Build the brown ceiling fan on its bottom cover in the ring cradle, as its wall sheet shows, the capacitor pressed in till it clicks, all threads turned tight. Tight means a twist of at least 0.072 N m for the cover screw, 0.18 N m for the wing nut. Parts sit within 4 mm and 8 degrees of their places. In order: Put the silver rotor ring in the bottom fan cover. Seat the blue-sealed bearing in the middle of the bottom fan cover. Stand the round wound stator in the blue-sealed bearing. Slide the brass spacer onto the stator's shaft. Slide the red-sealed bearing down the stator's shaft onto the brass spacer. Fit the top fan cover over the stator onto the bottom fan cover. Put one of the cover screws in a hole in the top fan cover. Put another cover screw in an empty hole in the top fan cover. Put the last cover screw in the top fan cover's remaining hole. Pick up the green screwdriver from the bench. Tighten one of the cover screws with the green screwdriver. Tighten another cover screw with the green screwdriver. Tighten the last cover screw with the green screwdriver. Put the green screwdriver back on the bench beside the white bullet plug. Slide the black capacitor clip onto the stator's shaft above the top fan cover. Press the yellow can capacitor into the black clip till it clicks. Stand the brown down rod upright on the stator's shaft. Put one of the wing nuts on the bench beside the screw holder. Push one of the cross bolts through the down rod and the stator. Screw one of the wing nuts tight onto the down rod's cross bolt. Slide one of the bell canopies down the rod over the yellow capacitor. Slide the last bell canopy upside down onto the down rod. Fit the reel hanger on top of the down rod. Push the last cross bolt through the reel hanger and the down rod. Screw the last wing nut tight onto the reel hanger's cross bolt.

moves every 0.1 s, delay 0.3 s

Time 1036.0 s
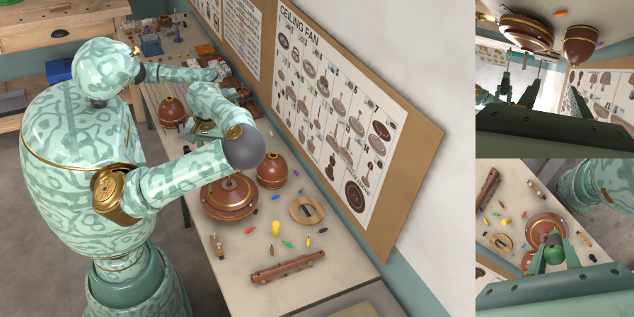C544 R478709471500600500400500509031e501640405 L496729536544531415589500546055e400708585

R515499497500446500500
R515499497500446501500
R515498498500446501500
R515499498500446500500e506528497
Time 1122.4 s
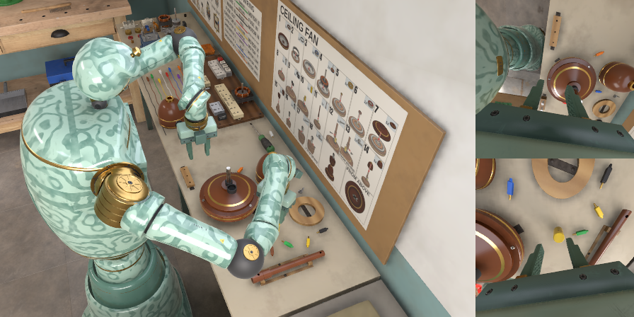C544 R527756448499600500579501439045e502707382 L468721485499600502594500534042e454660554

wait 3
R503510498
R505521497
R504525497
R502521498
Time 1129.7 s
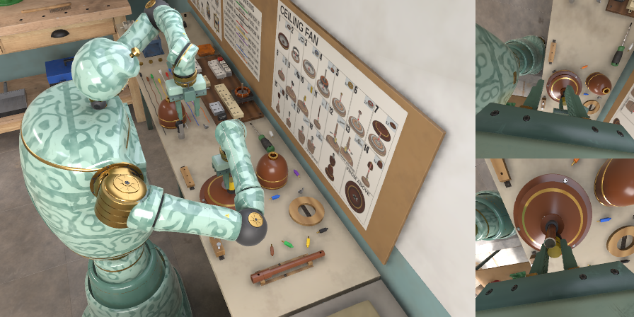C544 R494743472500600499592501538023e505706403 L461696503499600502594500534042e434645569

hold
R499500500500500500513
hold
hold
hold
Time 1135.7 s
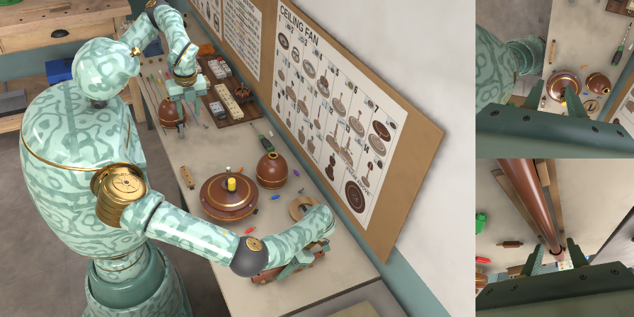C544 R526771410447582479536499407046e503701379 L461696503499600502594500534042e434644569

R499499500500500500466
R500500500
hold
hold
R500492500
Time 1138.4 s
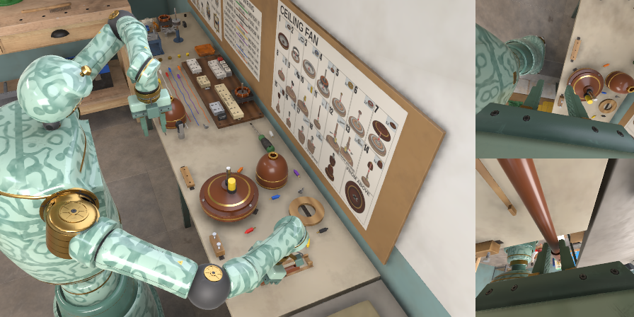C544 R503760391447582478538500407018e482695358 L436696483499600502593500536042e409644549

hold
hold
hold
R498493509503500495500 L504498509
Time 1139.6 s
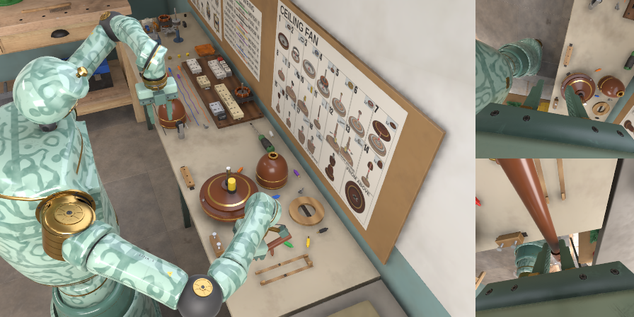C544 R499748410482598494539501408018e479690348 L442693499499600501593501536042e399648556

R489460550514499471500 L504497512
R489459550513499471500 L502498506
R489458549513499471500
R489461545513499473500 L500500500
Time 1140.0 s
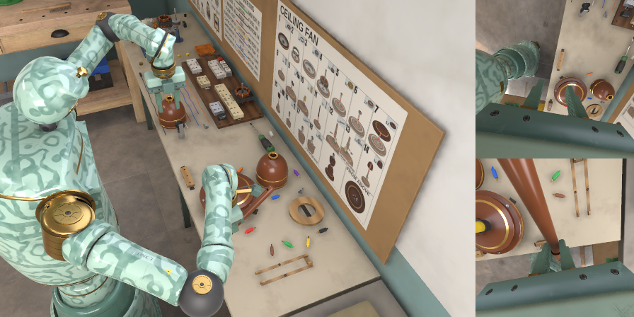C544 R495734428519597511541503409018e480687351 L445691507499600501593501536042e397649557

R490464540512499476500
R492471532509499481500
R493478524506500485500
R495485516504500489500
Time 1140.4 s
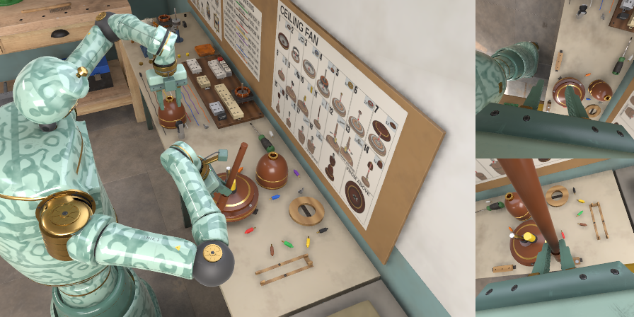C544 R491718448556578528543502410018e485683367 L446691509499600502593501536042e396649558

R496489511503500493500
R498494506502500496500
R499497502
hold
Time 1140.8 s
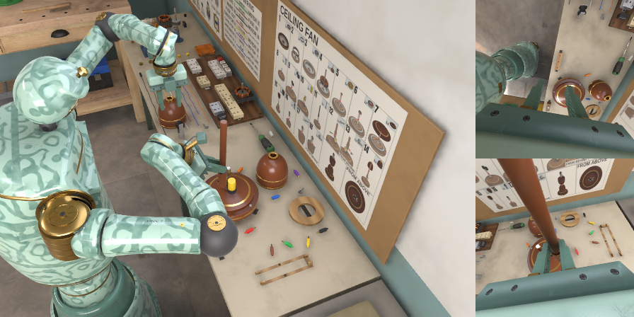C544 R488708459572560535543500410018e487679380 L446691509499600502593500536042e396649558

R499499499
hold
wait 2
R502499512
R505499524
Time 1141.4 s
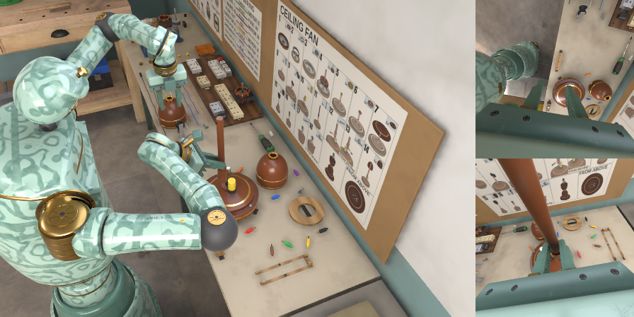C544 R488707461574557536543500410018e487678382 L446691509499600502593500536042e396649558

R507499533
R507498534
R505500529500499500500
R503502521
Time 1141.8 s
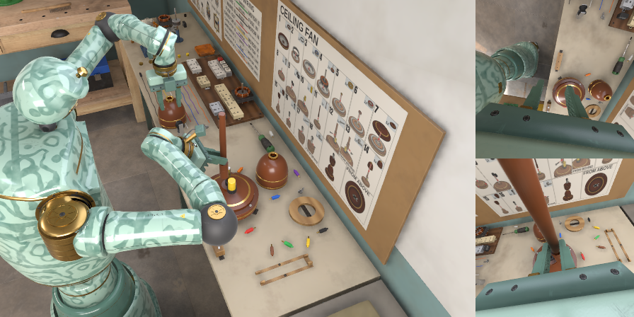C544 R490707467574557535543500410018e487679386 L446691509499600502593500536042e396649558

R501505512
R500507506
hold
R500501500
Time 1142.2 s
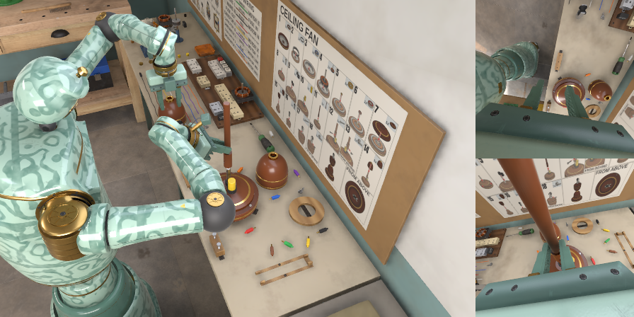C544 R492707478574558536544500410018e485680395 L446691509499600502593500536042e396649558

hold
hold
hold
R499501499
R499503499
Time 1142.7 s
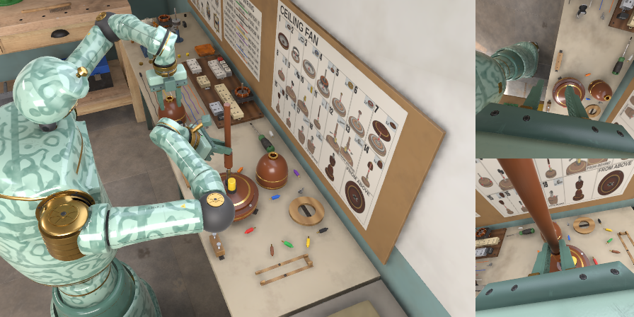C544 R492709479574557536544500410018e485682396 L446691509499600502593500536042e396649558

R499505500500500499500
R499505500
R499505500
R499504499
R499505499
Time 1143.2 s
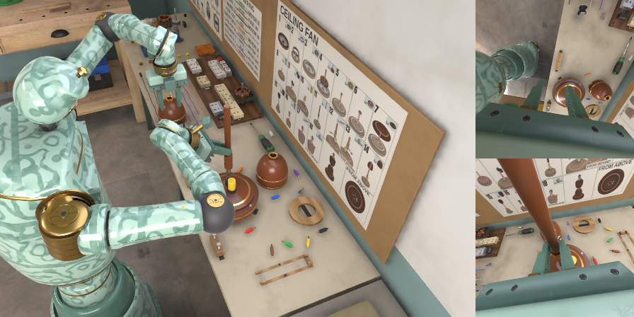C544 R492711479574557536544500410018e485682396 L446691509499600502593500536042e396649558

R500505500
R500505500
R499504500
R499504499
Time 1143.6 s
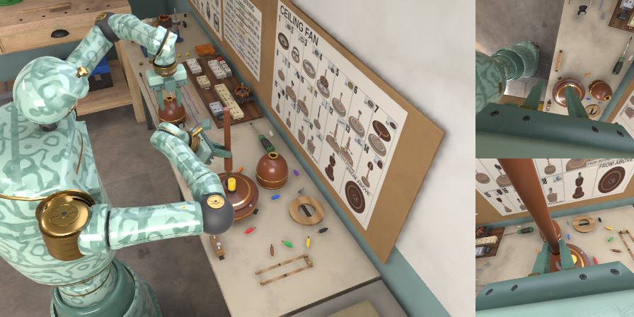C544 R492714479574557536544500410018e485684396 L446691509499600502593500536042e396649558

R499505500
R499505500
R499505500
R500504499
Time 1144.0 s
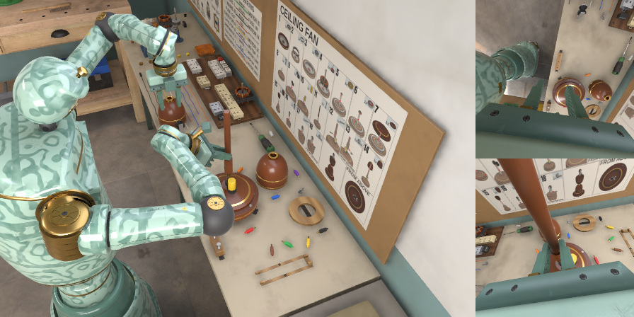C544 R492716479574557536544500410018e485685396 L446691509499600502593500536042e396649558

R500504499
R499505500
R499505500
R499505500
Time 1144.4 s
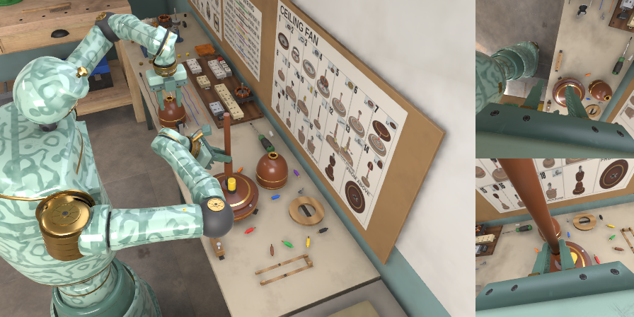C544 R492718479574557536544499410018e484687396 L446691509499600502593500536042e396649558

R500505500
R500499500
R500499500
hold
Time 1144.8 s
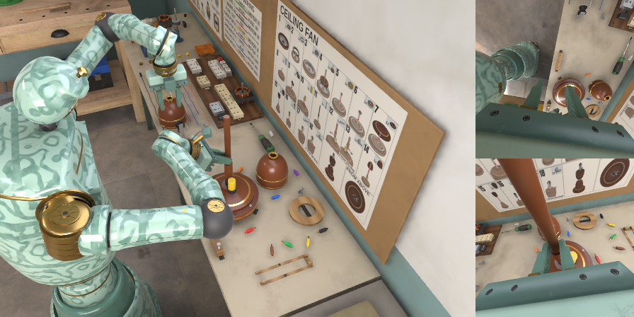C544 R492720479574557536544499410018e484688396 L446691509499600502593500536042e396649558

R499499499
hold
hold
R500500500500500500522
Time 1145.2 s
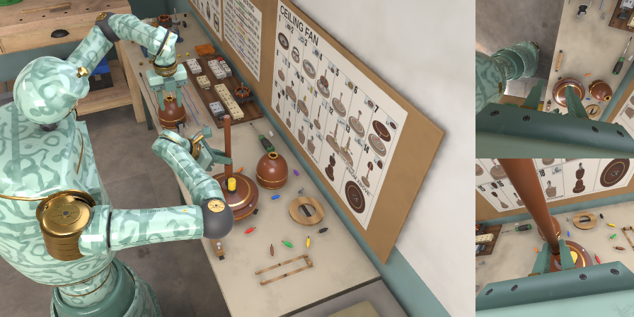C544 R492720479574557536544500410018e484688396 L446691509499600502593500536042e396649558

hold
hold
hold
hold
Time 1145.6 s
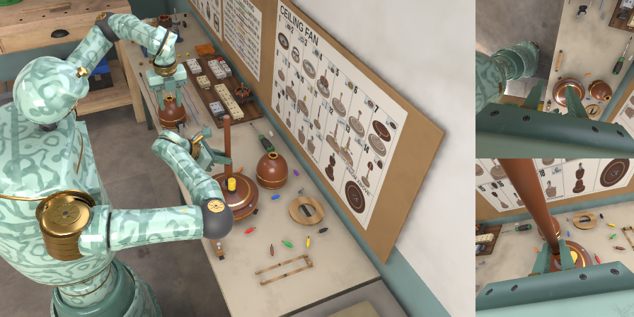C544 R492720479574557536544500410040e484688396 L446691509499600502593500536042e396649558

hold
hold
hold
R491492495
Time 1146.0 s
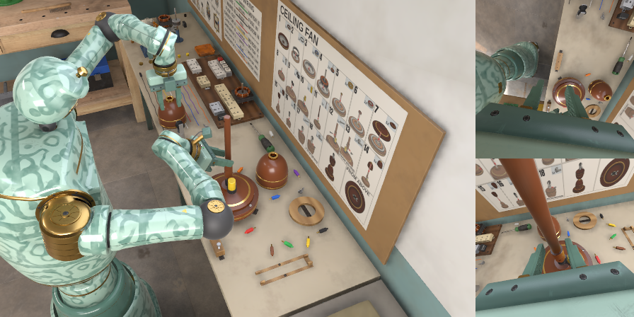C544 R492720479574557536544500410040e484688396 L446691509499600502593500536042e396649558

R481485490
R471477485
R466474480498502502500
R467479470491507507500e499452512
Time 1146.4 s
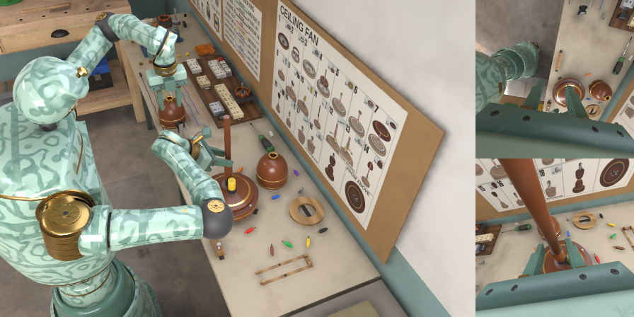C544 R491719479574557536544500410040e484688396 L446691509499600502593500536042e396649558

R473487461484512513500
R480494456479516516500
R485498456478517517500
R488500460479516517500
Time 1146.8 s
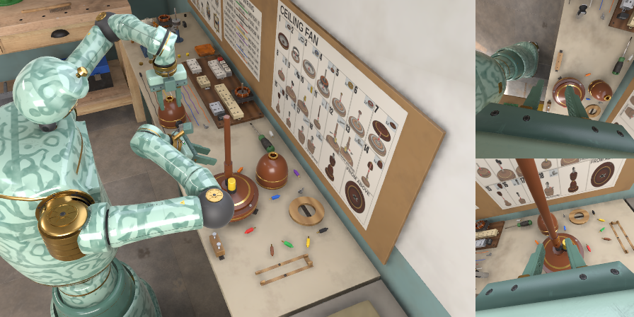C544 R478710470572561531541498409040e485677399 L446691509499600502593500536042e396649558

R490499465482514515500
R491499473486511512500
R493499480489509509500
R495499485492507507500
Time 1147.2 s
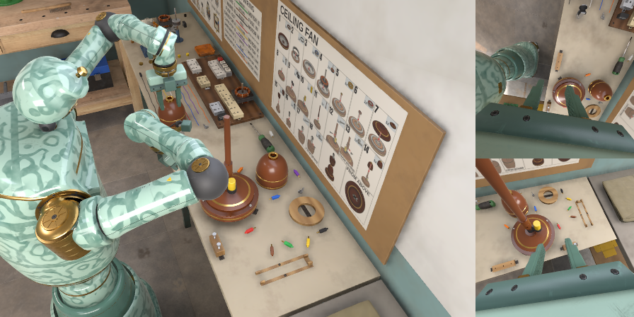C544 R471709453559581497524479405040e482655399 L446691509499600502593500536042e396649558

R496499490494505505500
R498499494
hold
hold
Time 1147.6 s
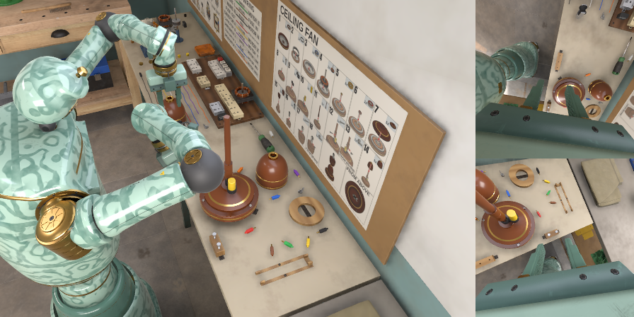C544 R468709444546586477516467407040e480649397 L446691509499600502593500536042e396649558

R499500500
hold
hold
hold
R499500500
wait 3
B501500503
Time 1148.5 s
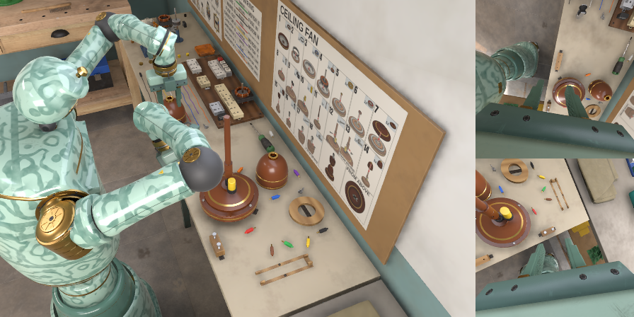C544 R467709443543586474515465408040e479648397 L446691509499600502593500536042e396649558

B505499510
R500500500 B511498521
B516498531
B519498539
B522498544
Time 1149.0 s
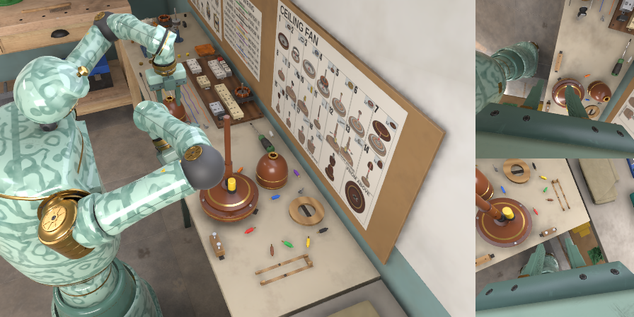C544 R468709445544586475516465408040e481648399 L445691510499600502592500538042e395649558

B523498547
B522497545
B519497539
B516498532
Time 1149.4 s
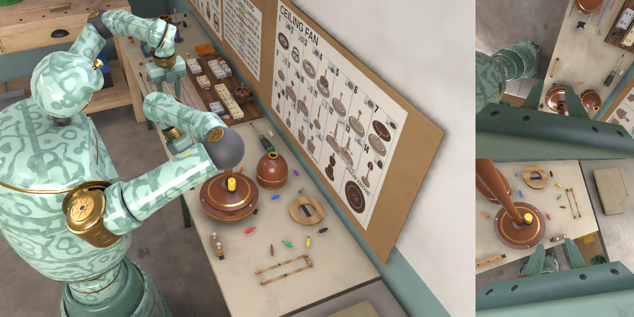C544 R474709459546586480527465410040e491648413 L444691521499600502587500548042e389649562

B511499522
B505499510
hold
hold
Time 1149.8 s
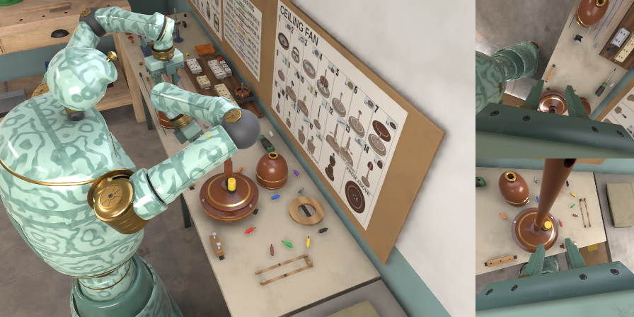C544 R478709472548586485536465414040e500648429 L441691531498600501582500558042e381649566

hold
hold
R507503491503505500505
R515507480508511500500
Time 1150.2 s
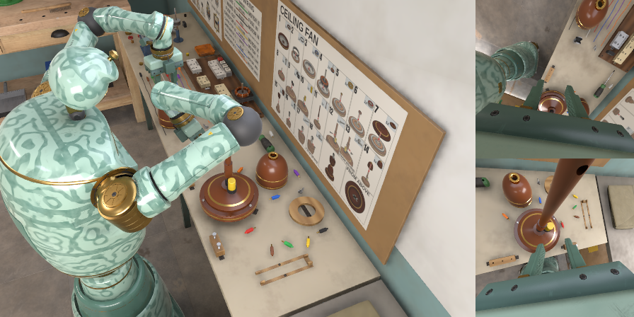C544 R478709473548586485537465414040e501648432 L440691531498600502581500558042e380649567

R525513468513518499500
R533517461516524499500
R540521459520531500500e524526432
R545525462523536500500e518537425
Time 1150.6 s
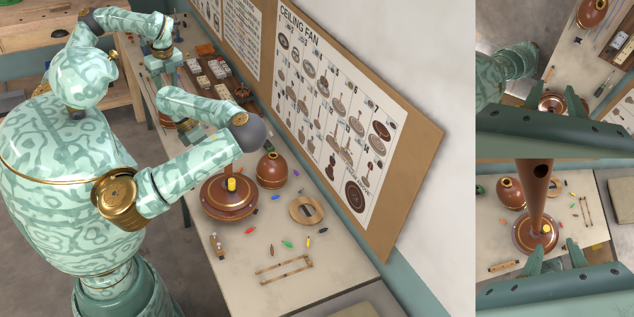C544 R484712466547587487524474406045e506650422 L441691532499600501581500558042e380649567

R549529471526542500500
R550531481527546501500
R550533493527548502500
R550533503527549503500
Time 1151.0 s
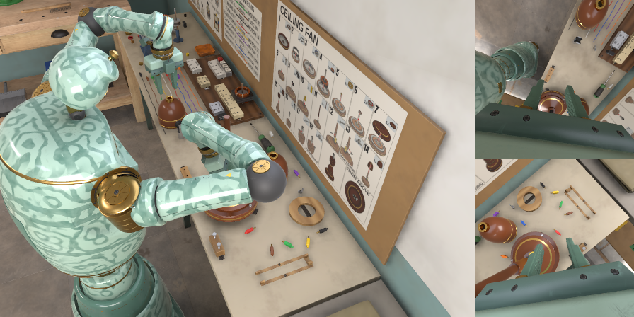C544 R499721452542590493482500402045e513659399 L441691532499600501581500558042e380649567

R549533510527550504500
R548532515526550506500
R546532522525550507500
R544532531524550508500
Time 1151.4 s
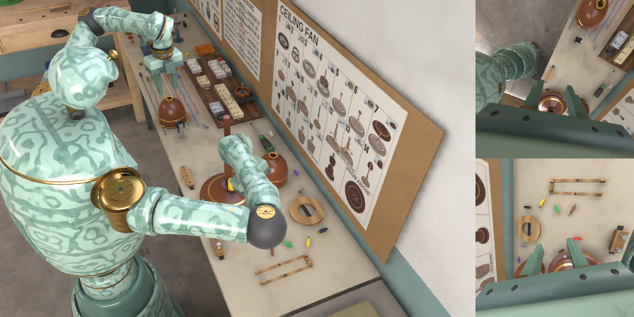C544 R520735450536593500423530443045e512674380 L441691532499600502581500558042e380649567

R540531543522548508500
R534528552520544509500
R526523556517538508500
R519519554514532507500
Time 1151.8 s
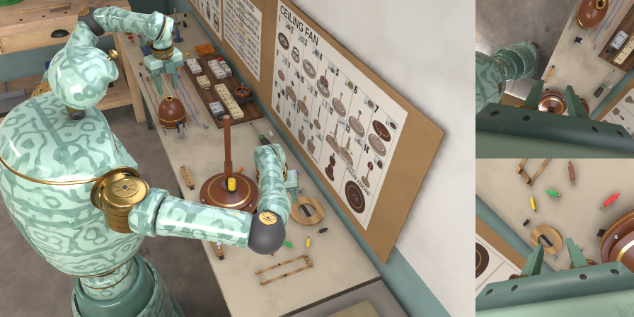C544 R540748459529595509406527519045e513682383 L441691531499600502581500558042e380649567

R513513546511523505500
R509509536508516503500
R505506526506511502500
R503504519504508501500
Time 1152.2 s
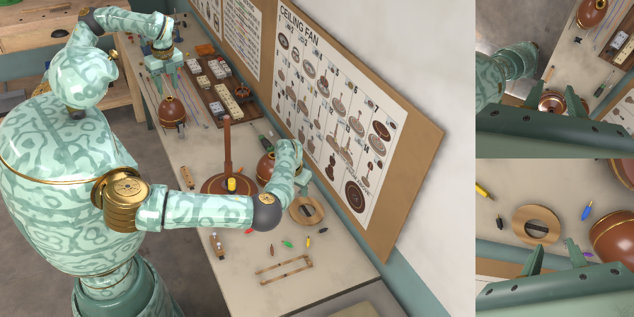C544 R551758480524596515427508568045e513690403 L441691532498600502581500558042e380649567

R501501512503504500500
hold
hold
R499499500500500500500
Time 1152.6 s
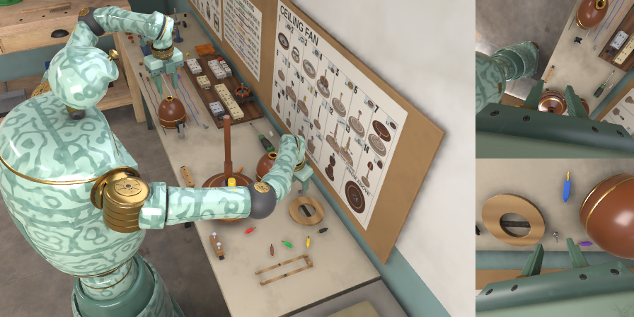C544 R554761489524595518438501579045e510694415 L441691532498600502581500558042e380649567

hold
R500499501
hold
hold
hold
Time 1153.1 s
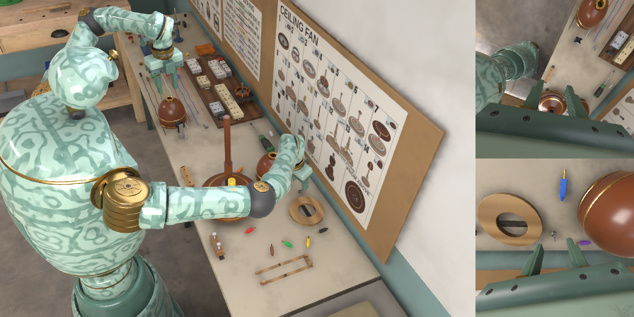C544 R553761490524595519438500579045e510694416 L441691532498600502581500558042e380649567

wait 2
R499499500
hold
R500499500
R500499500
hold
R500501500500500500497
R502508501500500500497
R504517502
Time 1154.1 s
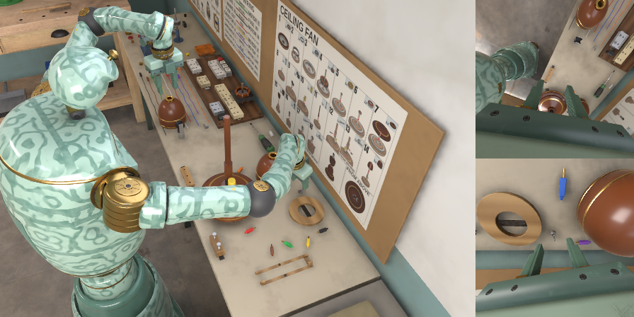C544 R554761490524595519438500579045e510694416 L441691532498600502581500558042e380649567

R505519502501499500500
R504517502
R503512502
R502509501
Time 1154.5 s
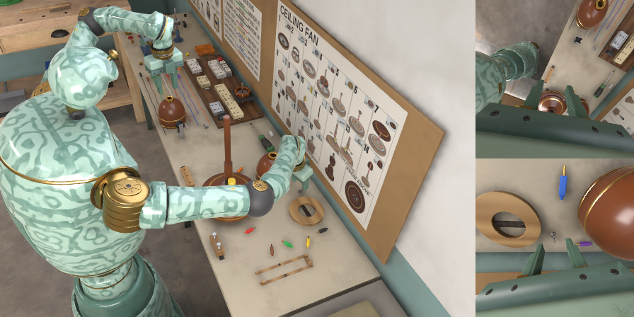C544 R554764491524595519438500579042e509696418 L441691531498600502581500558042e380649567

R501504501
hold
hold
hold
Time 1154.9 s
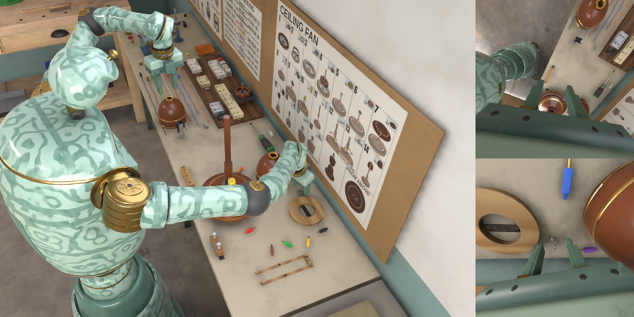C544 R556770491524595519438500578042e507699421 L441691532498600502581500558042e380649567

R500500499
R500502500
R500503500
R499503500
R499503500
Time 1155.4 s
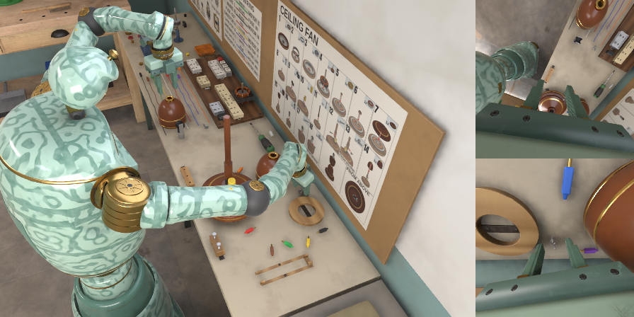C544 R556771491524595520438500578042e507699421 L441691532498600502581500558042e380649567

R499503500
R500503500
R500503500
R500499500
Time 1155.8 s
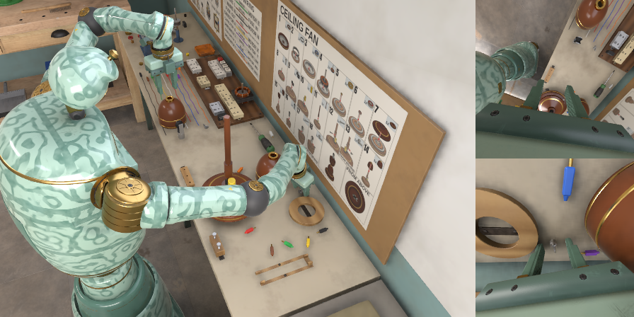C544 R556772492524595520438500578042e507700422 L441691532498600502581500558042e380649567

hold
hold
hold
hold
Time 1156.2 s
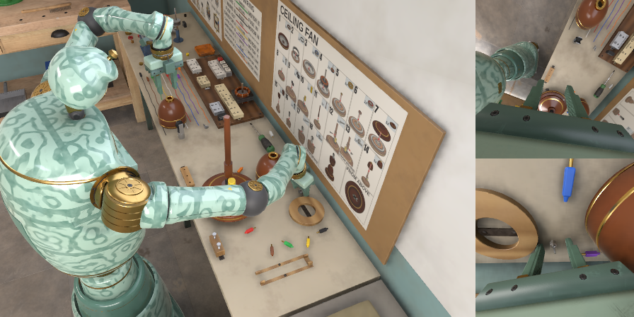C544 R556773492524595519438500578042e506701422 L441691532498600502581500558042e380649567

hold
R500496500
R500493500
hold
R499498499
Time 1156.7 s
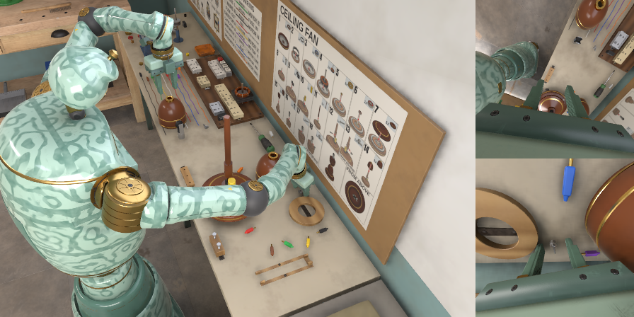C544 R556773492524595520438500578042e506700422 L441691532498600502581500558042e380649567

hold
hold
hold
hold
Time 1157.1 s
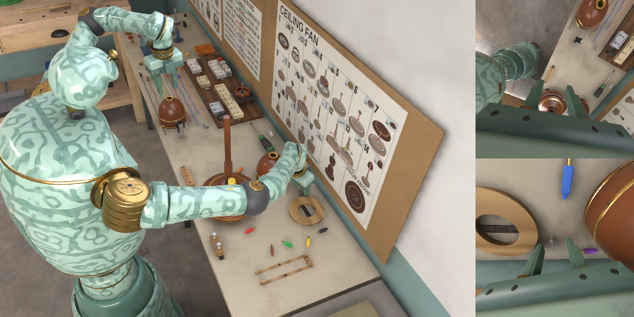C544 R556771492524595520438500578042e507700422 L441691532498600502581500558042e380649567

R500499500500500500460
R500499500500500500460
R500499500500500500460
R499500500
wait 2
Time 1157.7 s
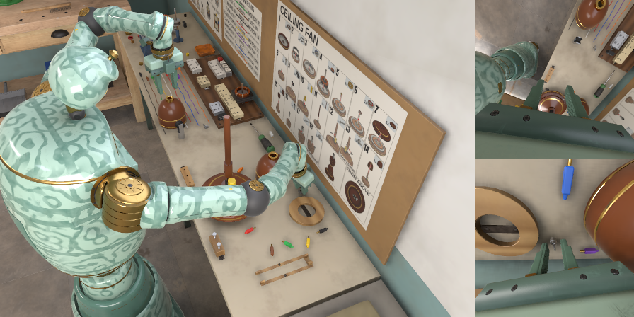C544 R556771492524595519438500578009e507700422 L441691532498600502581500558042e380649567

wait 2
R499491500
R499480500
R501468500502500500500
R500462500504499499500
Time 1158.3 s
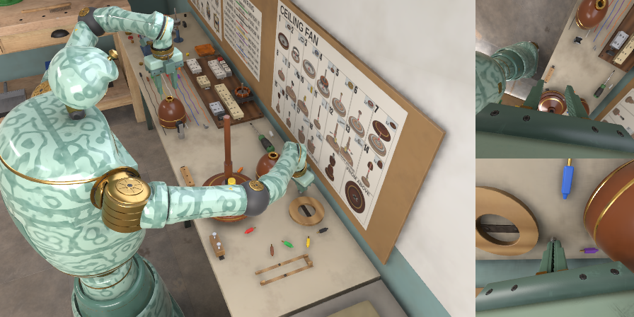C544 R556771492524595519438500578002e507700422 L441691532498600502581500558042e380649567

R500461501507499498500
R500463502510498498500
R501470502510498498500
R501476502509498498500
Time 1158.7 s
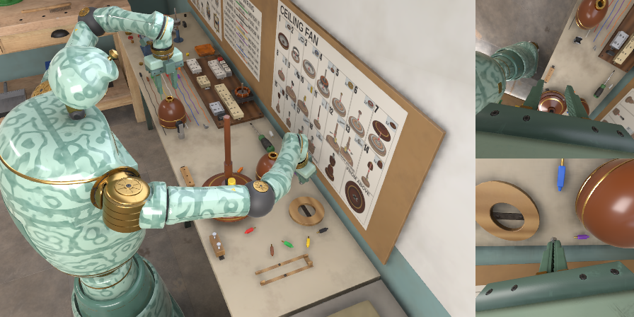C544 R556757492525594524437497578002e510695417 L441691532498600501581500558042e380649567

R500482502508498498500
R500486501506499499500
R500492500503499499500
hold
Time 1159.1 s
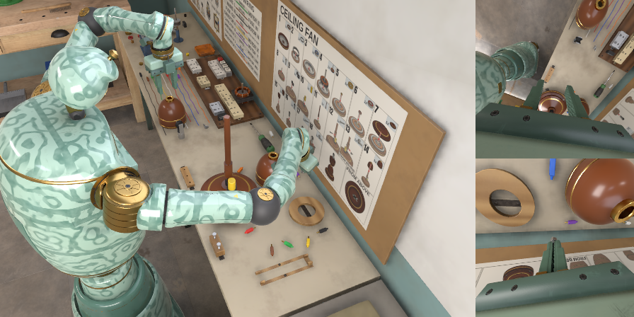C544 R556745493528589537435489575002e512691408 L441691532498600501581500558042e380649567

R499500500
hold
B499500499
B495500489
B487501473
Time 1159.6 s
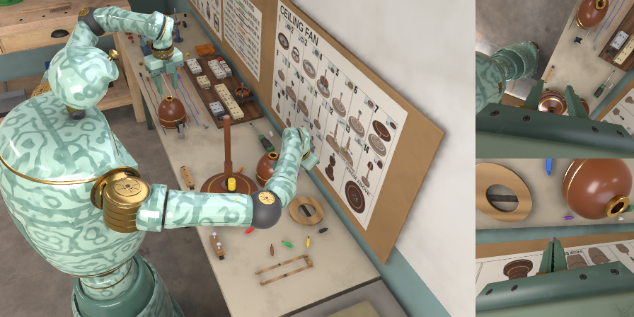C544 R556743493528587540434487574002e513691405 L441691532498600501581500558042e380649567

B478503455
R499497498501500500500 B472504443
B469504439
B471504443
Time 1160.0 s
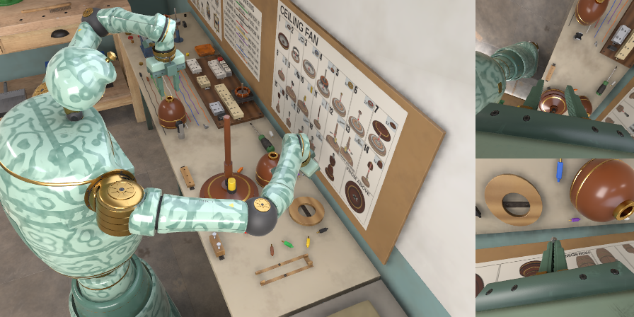C544 R556743483530587539438487577002e510691400 L443692527498600501584501554042e383649565

B477503454
B486502471
R500501501
hold
